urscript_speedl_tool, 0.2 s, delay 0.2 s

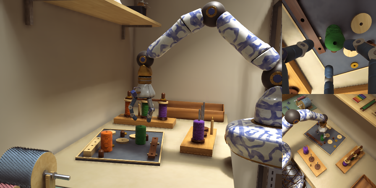R 21 280 1220, 1 100 0, -49 1 87, 60, tips 0 -38 146, 33 19 146, -33 19 147. Base. Camera 1189, 0 14 99, 100 -2 0

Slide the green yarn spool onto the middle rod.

speedl(in_tool([0.004, 0.002, 0.001, 0.00, 0.00, 0.00]), a=5)
rq_move(148)
set_thumb([0.000, 0.000, 0.000])
set_index([0.000, 0.000, 0.000])
set_middle([0.000, 0.000, 0.000])
set_base([0.000, 0.000, 0.00])
